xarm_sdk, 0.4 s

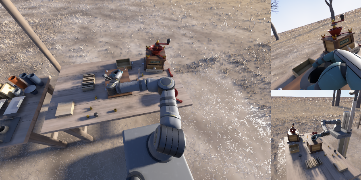R 605 189 955, 81 38 -45, 46 -89 7, 58, tips 16 5 106, 18 73 107, 1 78 105. Base. Head -11 54. Camera 12 145 1526, 57 -12 -81, -20 -98 0
arm.set_servo_cartesian([605.0, 189.4, 955.4, 171.5, -62.9, 34.9])
arm.set_gripper_position(609)
arm.move_thumb(15.8, 5.2, 105.9)
arm.move_index(18.3, 72.9, 107.4)
arm.move_middle(1.0, 78.3, 104.7)
base.move(0.0, 0.0, 0.0)
head.move(-11.5, 54.3)

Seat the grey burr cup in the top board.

arm.set_servo_cartesian([605.3, 188.9, 945.4, 171.4, -62.8, 35.0])
arm.set_gripper_position(446)
arm.move_thumb(17.8, 27.2, 104.0)
arm.move_index(16.3, 71.6, 107.4)
arm.move_middle(4.1, 62.2, 103.7)
base.move(0.0, -0.1, 0.0)
head.move(-11.5, 54.2)
